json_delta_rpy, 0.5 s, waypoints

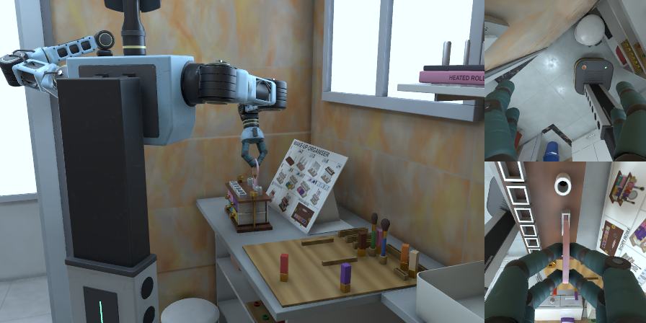R 516 -182 221, -31 -22 -92, 58 -82 0, 0, tips 18 -7 131, 19 9 130, -19 8 131, -19 -8 130. L 353 336 450, 0 0 -100, 0 -100 0, 112, tips 19 66 131, 19 -66 131, -19 -66 131, -19 66 131. Base. Camera -952 -696 568, 91 35 -21, 36 -93 -1

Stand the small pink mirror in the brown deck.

{"right": {"position": {"x": 0.3, "y": -0.2, "z": -9.2}, "rotation": {"roll": 0.0, "pitch": -0.1, "yaw": 0.0}, "thumb": {"thumb_x": 0.0, "thumb_y": 13.9, "thumb_z": -6.7}, "index": {"index_x": 0.0, "index_y": -19.3, "index_z": -10.5}, "middle": {"middle_x": 0.0, "middle_y": -22.2, "middle_z": -11.8}, "ring": {"ring_x": 0.0, "ring_y": 21.0, "ring_z": -11.4}}, "left": {"position": {"x": -0.2, "y": 0.1, "z": 0.0}, "rotation": {"roll": 0.1, "pitch": -0.1, "yaw": 0.0}}}
